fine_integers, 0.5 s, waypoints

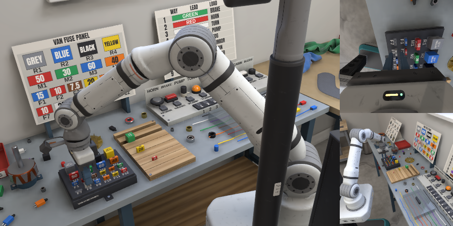R 272 545 73, -1 0 -100, 94 34 -1, 18. Camera -521 417 725, 85 -14 -50, -20 -98 -5
27234,54497,7295,-17995,-25695,124,1822

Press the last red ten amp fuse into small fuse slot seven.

34570,38999,8698,-18007,-25694,172,1822
